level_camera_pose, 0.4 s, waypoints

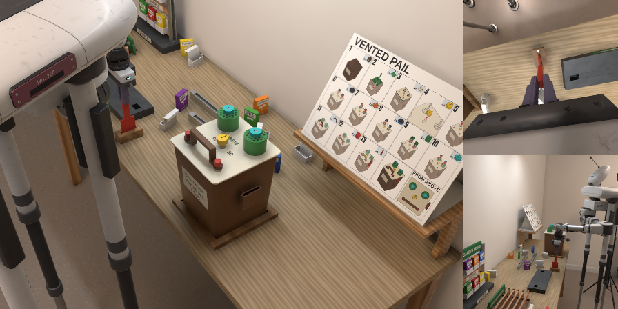R -325 962 1379, 1 100 1, -59 0 81, 11. Base. Camera 1117, 1 65 76, 100 -1 0
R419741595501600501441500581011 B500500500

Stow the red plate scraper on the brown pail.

R425718591501600500441500581000
